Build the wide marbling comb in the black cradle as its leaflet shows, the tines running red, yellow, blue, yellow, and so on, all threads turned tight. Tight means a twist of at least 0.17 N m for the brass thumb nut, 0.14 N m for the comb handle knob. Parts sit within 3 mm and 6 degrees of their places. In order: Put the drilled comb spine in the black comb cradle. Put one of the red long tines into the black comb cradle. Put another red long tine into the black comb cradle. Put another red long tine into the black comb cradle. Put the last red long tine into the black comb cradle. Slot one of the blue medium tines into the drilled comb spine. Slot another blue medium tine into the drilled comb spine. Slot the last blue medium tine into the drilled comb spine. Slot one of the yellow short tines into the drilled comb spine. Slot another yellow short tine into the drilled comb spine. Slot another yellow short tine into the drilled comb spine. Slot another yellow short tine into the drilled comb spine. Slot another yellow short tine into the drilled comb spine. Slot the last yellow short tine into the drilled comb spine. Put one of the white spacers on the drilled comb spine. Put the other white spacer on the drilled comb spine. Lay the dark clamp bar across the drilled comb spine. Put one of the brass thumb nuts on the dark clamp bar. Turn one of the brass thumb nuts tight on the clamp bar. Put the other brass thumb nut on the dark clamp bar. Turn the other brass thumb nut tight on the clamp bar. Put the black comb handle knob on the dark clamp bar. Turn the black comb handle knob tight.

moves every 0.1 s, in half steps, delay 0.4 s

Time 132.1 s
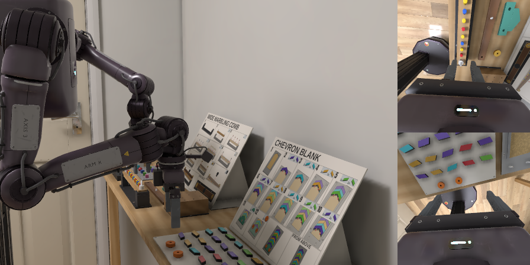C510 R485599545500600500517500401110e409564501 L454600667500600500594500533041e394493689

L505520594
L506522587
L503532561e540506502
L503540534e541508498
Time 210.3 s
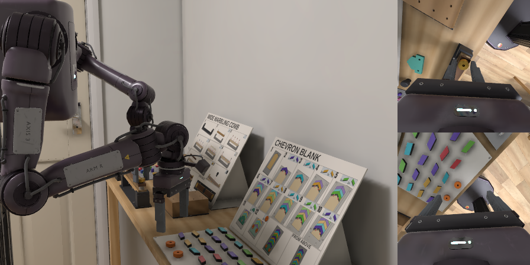C510 R486603545500600500458500409110e411566497 L453606657500600500443500418033e395502688

L500498498502384500500
L500498498500382500500
L498498499500382500500
L498498499500384500500
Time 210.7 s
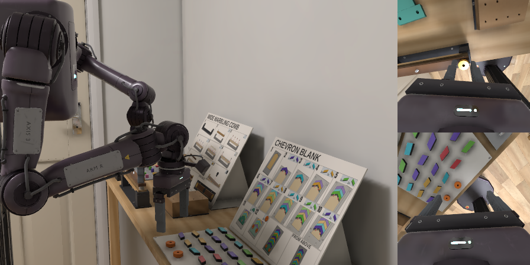C510 R486603545500600500458500409110e411566497 L453606657500600500528500404033e395503688

L498498499502384500500
L498498499502384500500
L499498496500384500500
L500498498500384500500
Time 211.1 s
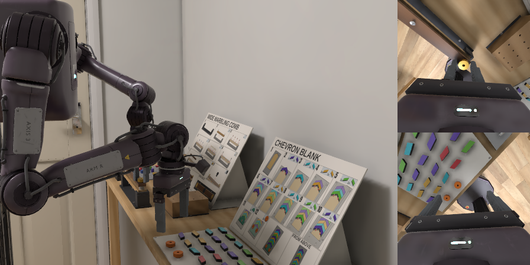C510 R486603545500600500458500409110e411566497 L453606657500600500593500463033e395503688

L498498499500384500500
L498498499500384500500
L500498498500382500500
L500498498500384500500
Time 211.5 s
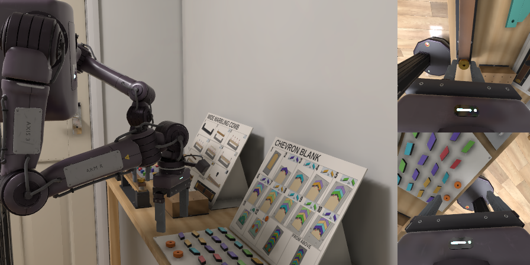C510 R486603545500600500458500409110e411566497 L453606657500600500587500549033e395504688

L498498499500384500500
L498498499502384500500
L500498498502384500500e504500501
L499500496500392500468
